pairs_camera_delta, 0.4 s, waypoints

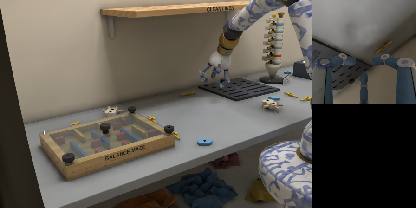R 236 -95 1418, -21 73 65, -69 -58 43, 42, tips 0 -29 132, 25 15 133, -25 15 133. Base. Camera 433, -3 -95 -32

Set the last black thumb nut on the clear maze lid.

position x=+12 y=-7 z=+38 rotation rx=+0.3 ry=+2.5 rz=+3.0 grip=+1 thumb thumb_x=+0 thumb_y=+0 thumb_z=-1 index index_x=+1 index_y=+0 index_z=+0 middle middle_x=+0 middle_y=+0 middle_z=+0 | base forward=+0 left=+0 turn_left=+0.0
